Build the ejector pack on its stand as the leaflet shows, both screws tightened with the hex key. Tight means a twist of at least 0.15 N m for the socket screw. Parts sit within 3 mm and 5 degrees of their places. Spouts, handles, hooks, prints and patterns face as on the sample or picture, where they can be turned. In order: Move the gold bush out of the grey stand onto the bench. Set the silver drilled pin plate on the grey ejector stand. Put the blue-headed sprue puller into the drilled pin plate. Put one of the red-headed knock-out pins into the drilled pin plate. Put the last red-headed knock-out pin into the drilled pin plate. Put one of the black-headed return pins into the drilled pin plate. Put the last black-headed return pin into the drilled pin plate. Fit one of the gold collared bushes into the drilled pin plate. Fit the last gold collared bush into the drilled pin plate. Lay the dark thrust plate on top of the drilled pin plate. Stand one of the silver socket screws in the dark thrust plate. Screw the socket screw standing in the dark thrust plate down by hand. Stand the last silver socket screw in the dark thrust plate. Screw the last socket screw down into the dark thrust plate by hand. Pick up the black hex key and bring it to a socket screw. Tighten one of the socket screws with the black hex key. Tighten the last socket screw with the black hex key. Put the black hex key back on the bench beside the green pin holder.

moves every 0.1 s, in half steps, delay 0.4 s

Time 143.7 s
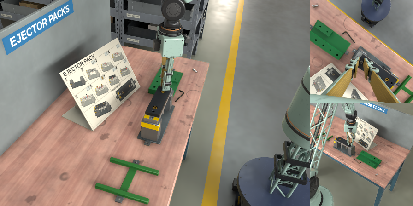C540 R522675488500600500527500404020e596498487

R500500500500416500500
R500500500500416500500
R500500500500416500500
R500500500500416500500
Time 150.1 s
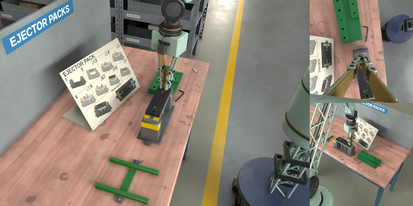C540 R522675488500600500579500439011e596498488

R502500500500528500508
R502500500502514500500
R500500500502506500500
hold
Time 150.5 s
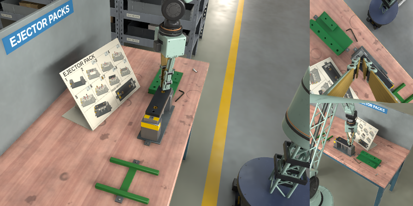C540 R522675488500600500534500406011e596498488

hold
hold
hold
hold
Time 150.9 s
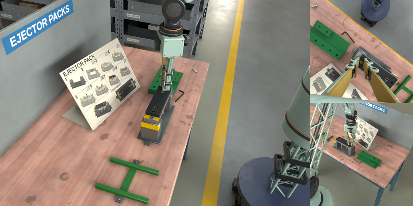C540 R522675488500600500520500402019e596498487

R500484502500498500500
R502468508500496502514
R510464526498484508500
R521478544496472514500
R525496556492466516500
R525504558492466516500
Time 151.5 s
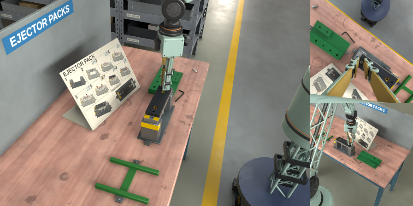C540 R522674488500600500520500402019e596498487

R523508552492468514500
R521508548494472512500
R519508544494474512500
R517510542494474510500
